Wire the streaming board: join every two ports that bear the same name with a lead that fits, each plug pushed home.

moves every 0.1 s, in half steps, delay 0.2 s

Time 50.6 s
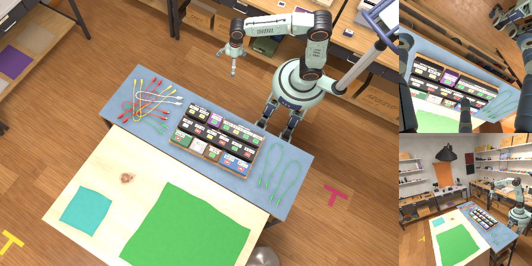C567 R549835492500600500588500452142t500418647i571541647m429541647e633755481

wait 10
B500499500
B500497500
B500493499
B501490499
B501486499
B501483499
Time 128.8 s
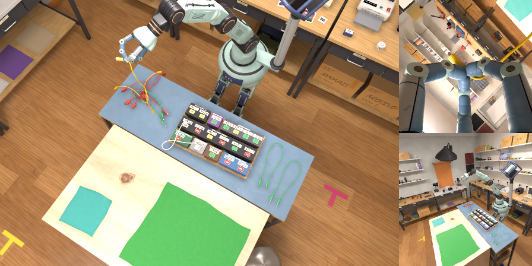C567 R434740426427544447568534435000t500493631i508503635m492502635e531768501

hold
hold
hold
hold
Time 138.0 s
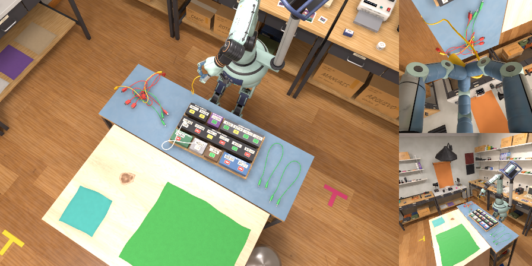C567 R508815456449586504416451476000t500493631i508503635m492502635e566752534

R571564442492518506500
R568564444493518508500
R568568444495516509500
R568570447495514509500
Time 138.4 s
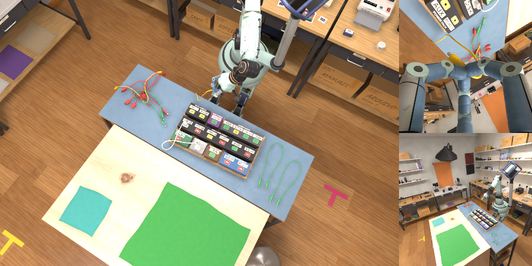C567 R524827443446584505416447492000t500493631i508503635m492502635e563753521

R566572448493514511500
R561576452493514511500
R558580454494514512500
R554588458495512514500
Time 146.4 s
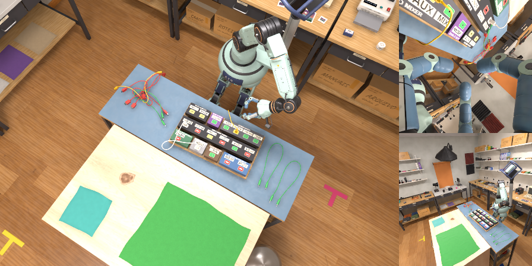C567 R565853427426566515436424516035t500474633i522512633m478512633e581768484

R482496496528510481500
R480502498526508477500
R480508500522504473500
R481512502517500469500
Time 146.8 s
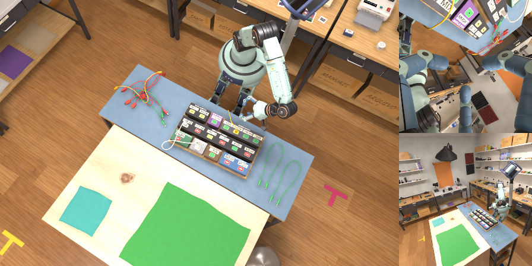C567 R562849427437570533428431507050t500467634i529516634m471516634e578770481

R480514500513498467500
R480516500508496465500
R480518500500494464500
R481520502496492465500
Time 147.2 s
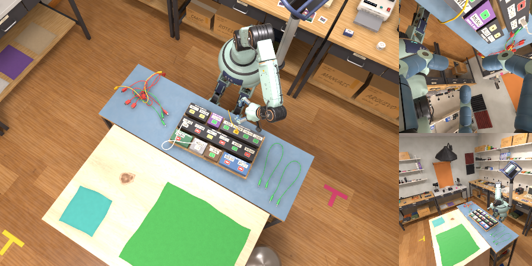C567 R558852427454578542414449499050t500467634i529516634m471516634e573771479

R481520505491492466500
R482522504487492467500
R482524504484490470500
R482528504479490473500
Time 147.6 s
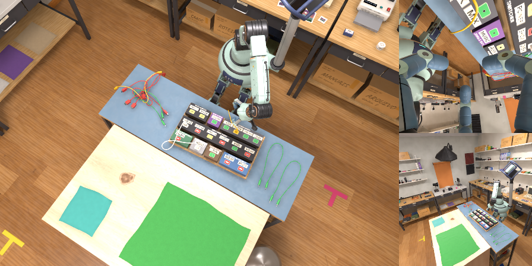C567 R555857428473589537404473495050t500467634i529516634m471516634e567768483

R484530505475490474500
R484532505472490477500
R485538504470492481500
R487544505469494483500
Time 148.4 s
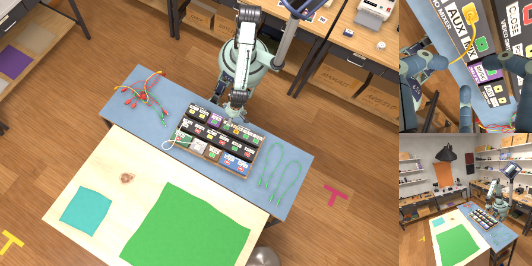C567 R550873428499600502401500486050t500467634i529516634m471516634e560761497

R501570502
R501558502
R500532500
hold
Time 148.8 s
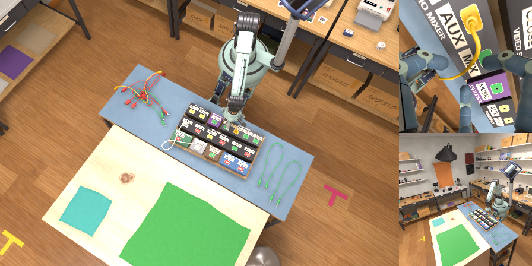C567 R550886428501600501401501486050t500467634i529516634m471516634e558765490

hold
Rt500506499i495498499m505498499
hold
Ri496498499m504498499
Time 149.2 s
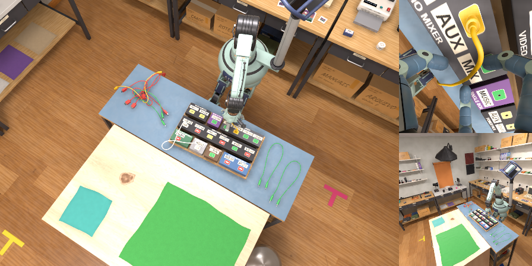C567 R550890428501600501401501486050t500467634i529516634m471516634e557766488

Rt500501500i495497500m505497500
Rt500503500
Rt500507500i496497500m504497500
Rt500505500i495497500m505497500
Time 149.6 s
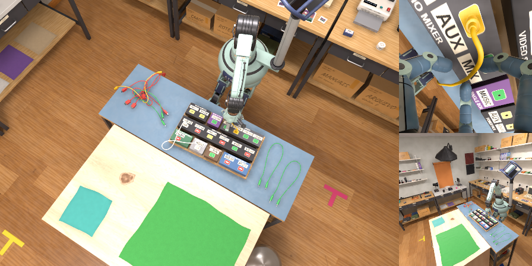C567 R550890428501600500401501485038t500472633i523513633m477513633e557766488

Rt500503500i495497500m505497500
Rt500503500i495497500m505497500
Rt500503500i495497500m505497500
Rt500504500i495497500m505497500
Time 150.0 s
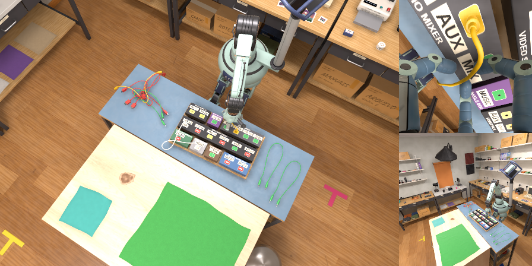C567 R550890428501600500401501485025t500478633i517510633m483510633e557766488

Rt500504500i495497500m505497500
Rt500505500i495497500m505497500
Rt500505499i495497499m505497499
Rt500505499i495497499m505497499
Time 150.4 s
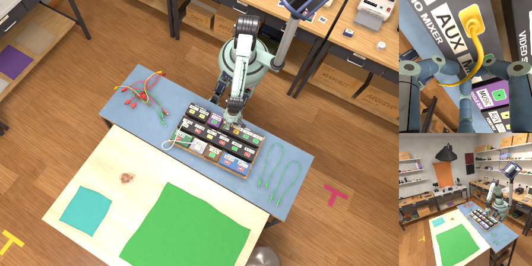C567 R550890428501600500401501485013t500483633i512507633m488507633e557766488

Rt500505500i495497500m505497500
Rt500504500i496498500m504498500
Rt500505500
R500496500t500505500i497499499m503499499
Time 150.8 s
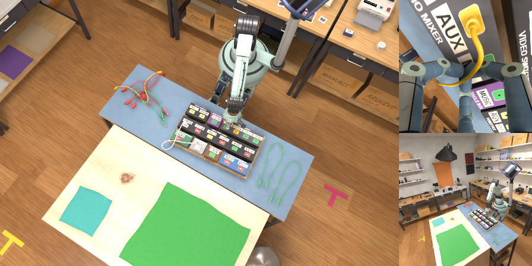C567 R550890428501600500401501485001t500489633i507503633m493504633e557766488

R500472500t500505500
R500450500t500502498i495497496m505497496
R500460500t500506495i489494492m511494492
Rt500514488i479488480m521488480
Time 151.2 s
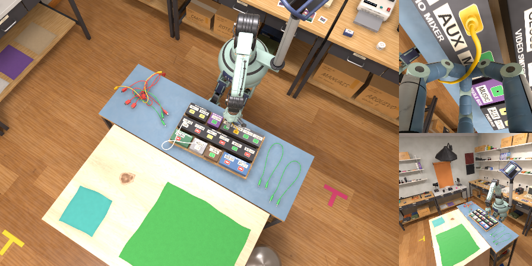C567 R550886428500600500401501485000t500493634i507504635m493504634e558765489

Rt500521481i472484467m528484467
R500500500t500522480i471484465m528484466
Rt500521480
hold
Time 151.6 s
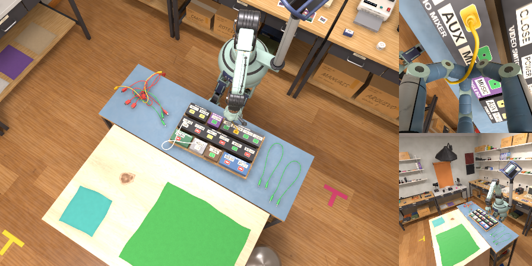C567 R550883428501600500401501485000t500493632i505502633m495502633e558764492

Ri472484466
hold
hold
hold
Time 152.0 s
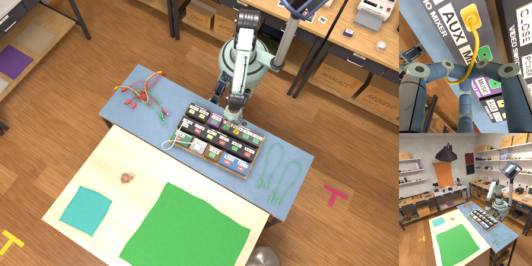C567 R550883428501600500401501485000t500494632i505502633m495502633e558763492

hold
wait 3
R500498503498498501500
R498496507498494501500
R497494510500492503500
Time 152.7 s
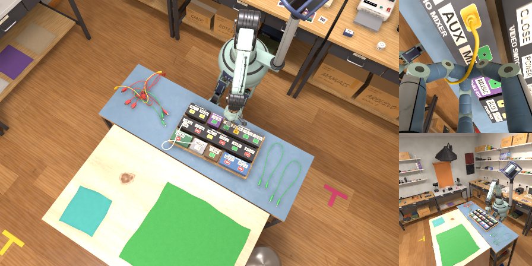C567 R550883428501600500401501485000t500494632i505502633m495502633e558763492

R497494510500492503500
R499494511498492501500
R499494511500492500500
R497494510501492502500
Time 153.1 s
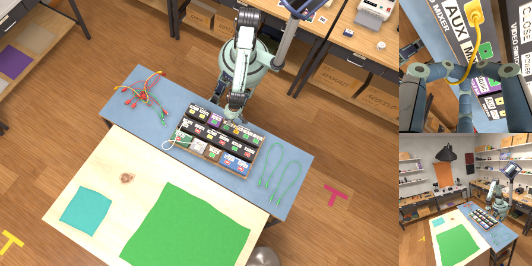C567 R549882430499600500402499480000t500494632i505502633m495502633e559762494

R497494510500492503500
R497494510498492504500
R499494511498492504500
R499494511498492504500
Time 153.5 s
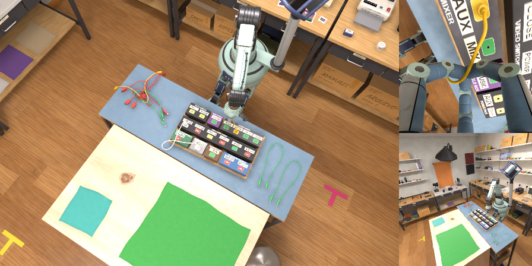C567 R549881432498600499403498475000t500494632i505502633m495502633e559761497

R497494510498492504500
R497494510499494506500
R497494510499494506500
R497494510498494504500
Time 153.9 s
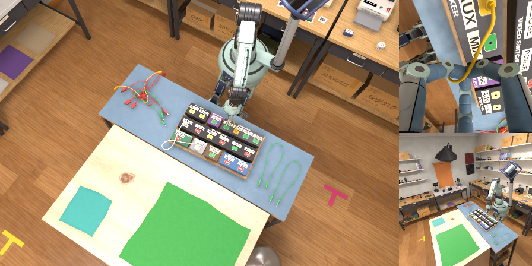C567 R548879434495600498405494469000t500494632i505502633m495502633e560760500

R496494511498494504500
R496494511498494507500
R497494512498496507500
R499494511498496507500
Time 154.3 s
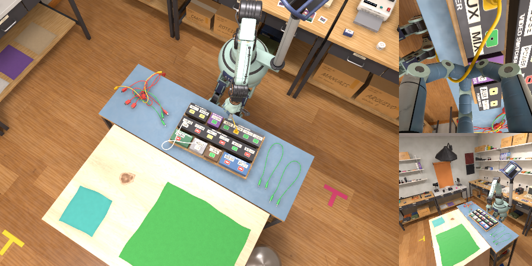C567 R547878436491600496407490465000t500494632i505502633m495502633e560758502

R500500500500500500500
hold
hold
hold
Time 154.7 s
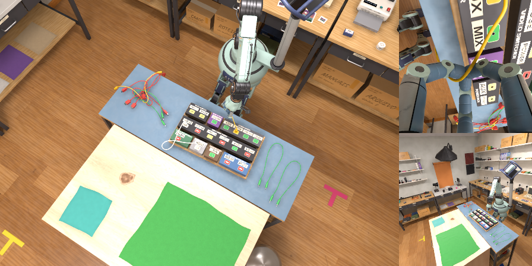C567 R547877438488599495408487463000t500494632i505502633m495502633e561758504

hold
hold
hold
hold
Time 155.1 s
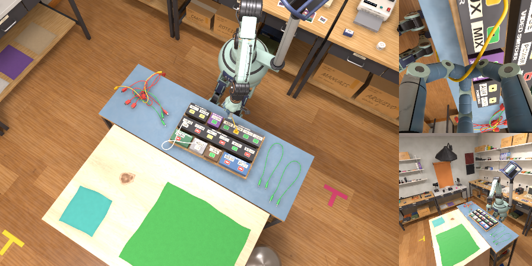C567 R547878437488599495408487463000t500494632i505502633m495502633e561758504

hold
R499498506498498504500
R497496510498498507500
R496494511498498507500
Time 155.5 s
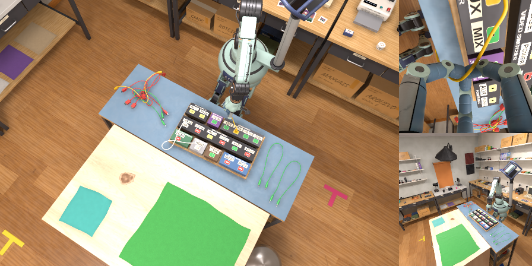C567 R547878437488599495408487463000t500494632i505502633m495502633e561758504

R496496511498496507500
R494496512498496507500
R495496514498498507500
R497496512496498508500
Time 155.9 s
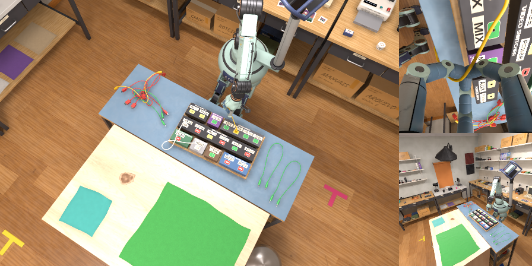C567 R546877439484598493409482461000t500494632i505502633m495502633e561757507

R497496510497496505500
R496494511
R493494511500498503500
R496496511
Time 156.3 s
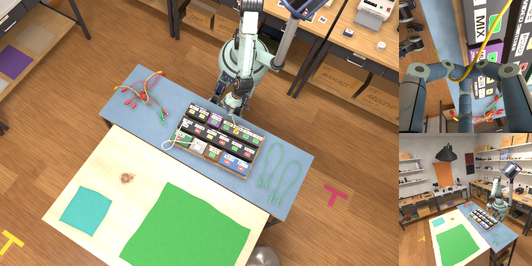C567 R545876441479597490411477460000t500494632i505502633m495502633e562756510

R496496511500498503500
R496496511
R496496511498498501500
R495496509498498501500
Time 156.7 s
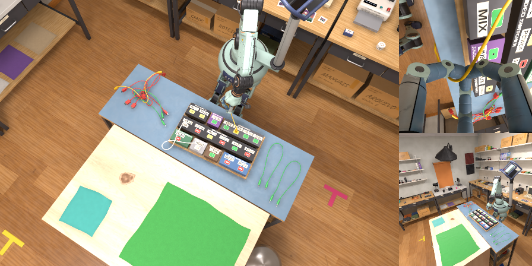C567 R544875443478597490412475459000t500494632i505502633m495502633e562755512

R493494511
R493494511502500499500
R493494511502498496500
R492496509
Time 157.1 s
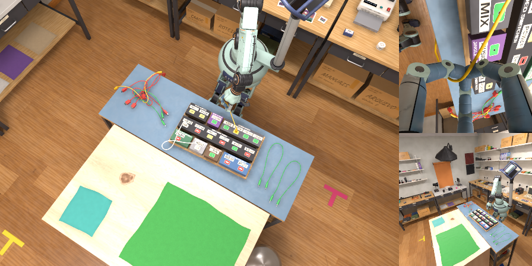C567 R543875445476597489413474458000t500494632i505502633m495502633e562754515

R492496509502498496500
R493494508
R493494508502500496500
R493496511502498496500
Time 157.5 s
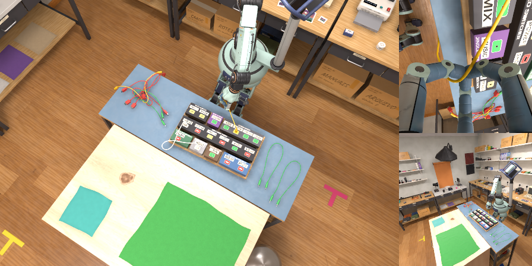C567 R542873448479597490413477457000t500494632i505502633m495502633e562754517

R492494509
R493494508502498499500
R493494508
R492494506500498500500
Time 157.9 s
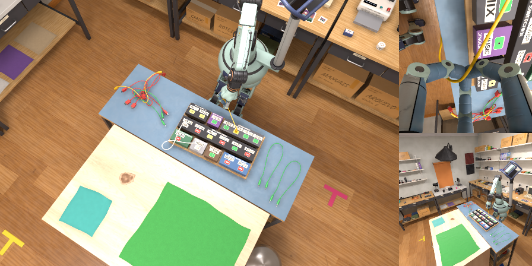C567 R540872449482598491413479455000t500494632i505502633m495502633e562754518

R491494507499496498500
R491496507
R491494507500498500500
R492494506502498499500
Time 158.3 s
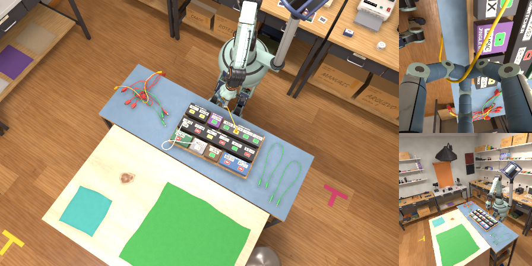C567 R539871451482598491414480454000t500494632i505502633m495502633e563753520

R492494506502496499500
R492494506
R492494506500498500500
R492494506502498499500
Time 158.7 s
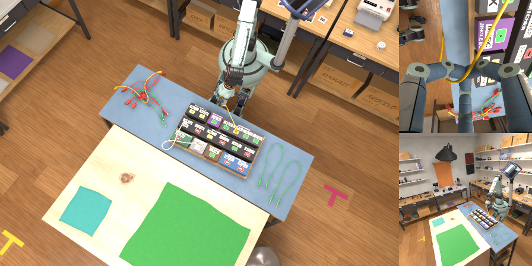C567 R537870452483598491414481452000t500494632i505502633m495502633e563753522

R491494507502498499500
R491492507
R492492506499498498500
R492494506499496498500
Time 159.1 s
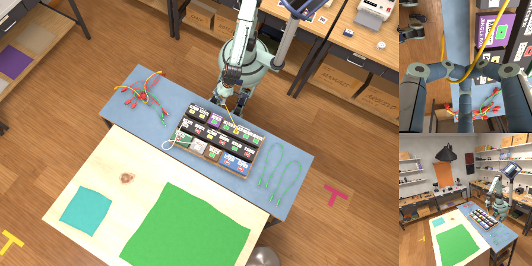C567 R535869453484598491415482450000t500494632i505502633m495502633e563753523

R492494506
R492494506501498502500
R492494506501498502500
R492492506498498501500
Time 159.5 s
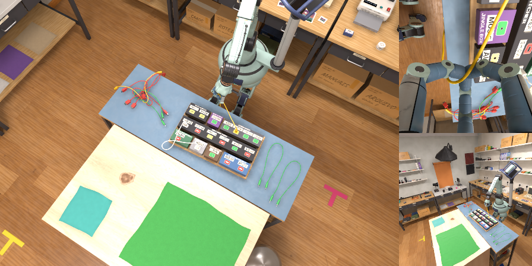C567 R533868455485598490416482449000t500494632i505502633m495502633e564752525

R492492506498498501500
R492494506
R492494506500498500500
R492492506498496501500
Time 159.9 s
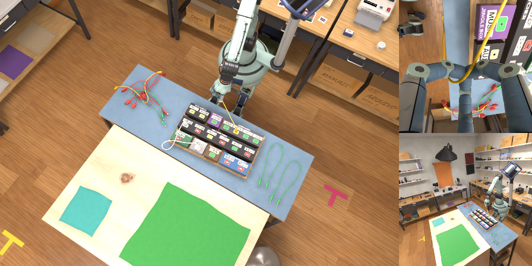C567 R532866456484598490417481448000t500494632i505502633m495502633e564752527

R492492506
R492494506
R491494505501498502500
R491494505
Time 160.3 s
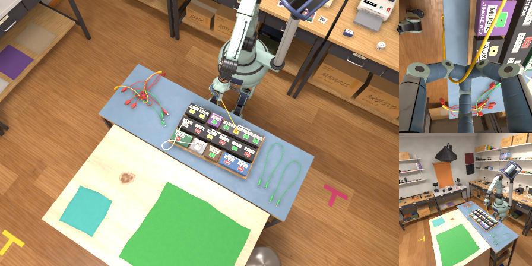C567 R530865457484598489418480446000t500494632i505502633m495502633e565752529

R492494506498498501500
R491494507498498501500
R491492507498498501500
R492494506
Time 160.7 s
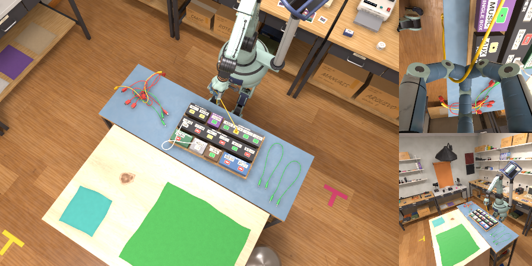C567 R528864458483598489419480445000t500494632i505502633m495502633e566752530

R492494506500498500500
R492494506500496500500
R489494506498498501500
R489494506500498503500
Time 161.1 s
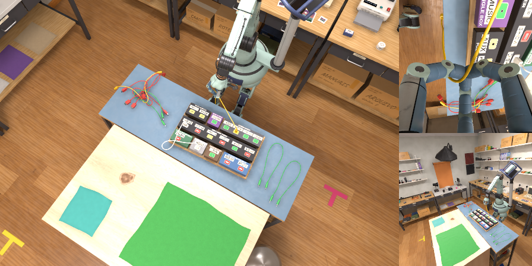C567 R527862459483598488420479444000t500494632i505502633m495502633e567752531

R491494507
R492494506498498501500
R492496506
R491496507500498500500
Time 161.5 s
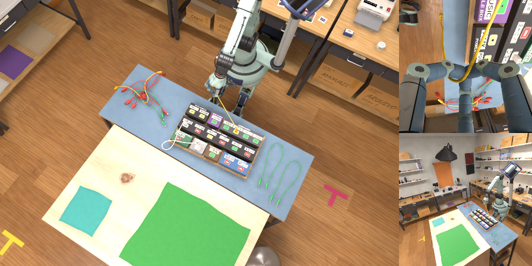C567 R524861461482598487421478443000t500494632i505502633m495502633e568752532

R489496506
R489496506502498499500
R489496506
R489496506500498497500
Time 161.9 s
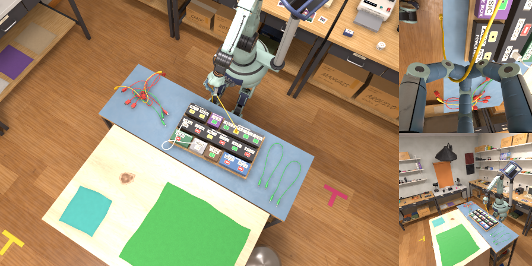C567 R523860462482597487422477442000t500494632i505502633m495502633e568752533

R489496506500496497500
R489496506
R491498507502498499500
R491498507502498499500
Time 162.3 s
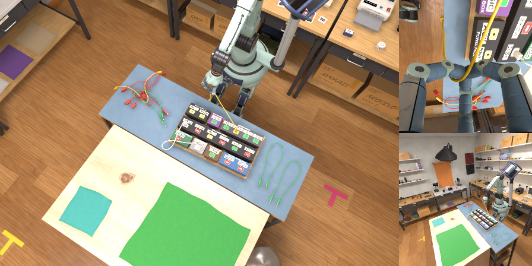C567 R521860463484598487423479440000t500494632i505502633m495502633e569752533

R489498506
R488498507500498500500
R488500507
R489500506500498500500
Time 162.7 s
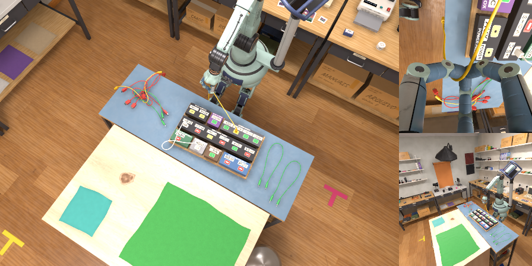C567 R518859464485598488423480439000t500494632i505502633m495502633e569752532

R489500506
R489498506500498500500
R500500500500500500500
hold
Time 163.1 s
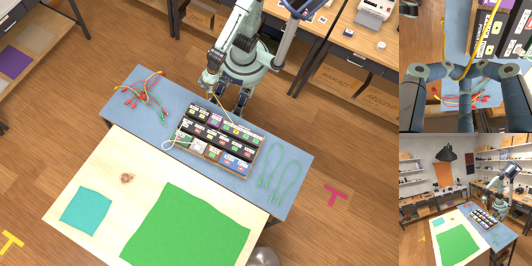C567 R516859465485598487424480438000t500494632i505502633m495502633e569752532

hold
hold
hold
hold
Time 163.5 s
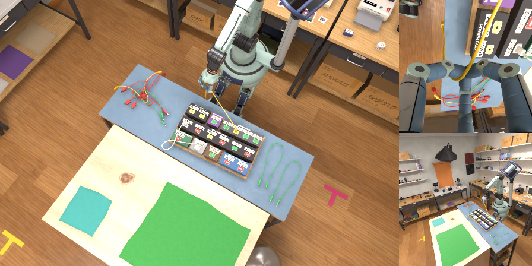C567 R516859465485598488424480438000t500494632i505502633m495502633e569752532

hold
hold
hold
hold
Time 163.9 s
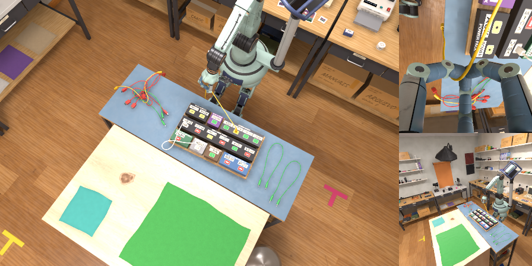C567 R516859465485598487424480438000t500494632i505502633m495502633e569752532

hold
R498496501498500501500
R495494504497498502500
R494492505498498504500
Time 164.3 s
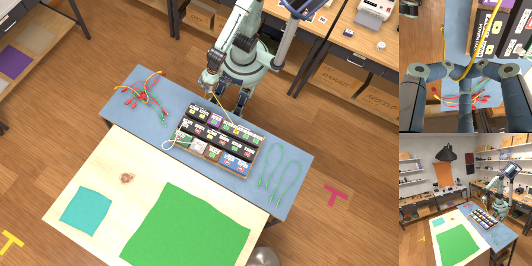C567 R516859465485598487424480438000t500494632i505502633m495502633e569752532

R492492506498498504500
R500502500500500500500
hold
hold
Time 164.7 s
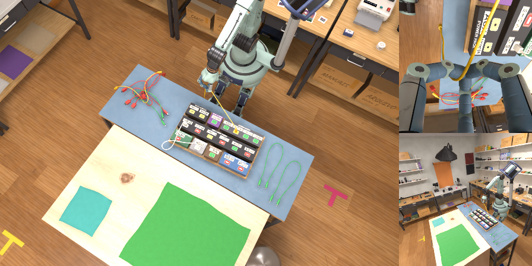C567 R515858466482597486426477437000t500494632i505502633m495502633e570752533

hold
R501498502
hold
hold
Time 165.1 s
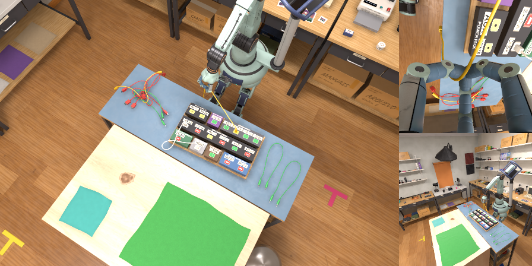C567 R515859465483598486425478438000t500494632i505502633m495502633e570752533

hold
hold
hold
hold
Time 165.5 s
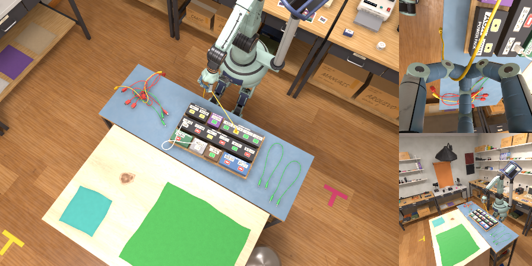C567 R516859465483598486425478438000t500494632i505502633m495502633e570752533

hold
hold
hold
hold
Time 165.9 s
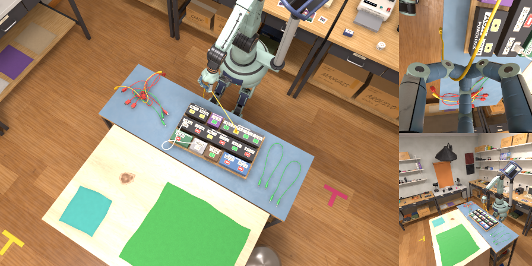C567 R516858465483598486425478438000t500494632i505502633m495502633e570752533

hold
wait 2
R513490495492502509500
R526478487483502521500
R530472484479502524500
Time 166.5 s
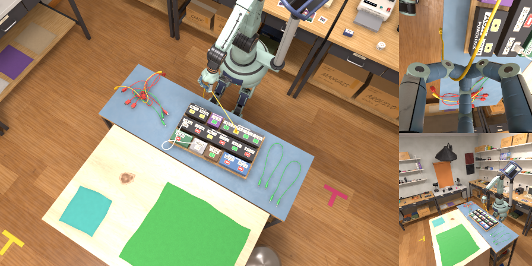C567 R516858465482597486425477438000t500494632i505502633m495502633e570752533

R526468482480502523500
R518466484484502518500
R510464484487500513500
R508462484490496510500
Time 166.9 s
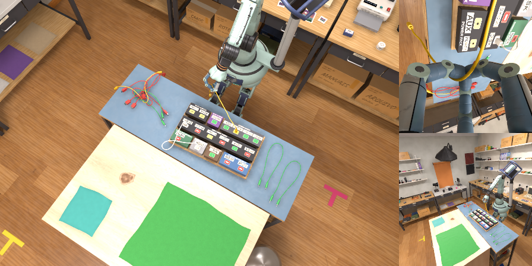C567 R521852461465590473430456444000t500494632i505502633m495502633e574752545

R502464483493494508500
R491476479493490508500
R482490474493484508500
R474504477493482508500
